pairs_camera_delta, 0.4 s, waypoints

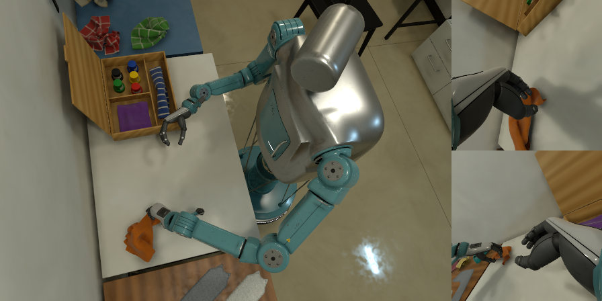R -195 -33 1214, 3 99 -10, -99 2 -14, 30, tips 15 25 125, 21 69 125, 4 70 125. L -245 255 1187, -26 50 83, 77 63 -14, 25, tips 15 -27 124, 21 -67 126, 4 -67 125. Base. Camera 1275, 12 -36 -92

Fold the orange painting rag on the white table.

R: grip=+1 thumb thumb_x=+0 thumb_y=+0 thumb_z=+0 index index_x=+0 index_y=+0 index_z=+0 middle middle_x=+0 middle_y=+0 middle_z=+0 | L: position x=-12 y=+12 z=+36 rotation rx=-2.1 ry=+2.0 rz=+8.3 thumb thumb_x=+0 thumb_y=+0 thumb_z=+0 index index_x=+0 index_y=+0 index_z=+0 middle middle_x=+0 middle_y=+0 middle_z=+0 | base forward=+0 left=+0 turn_left=+0.0
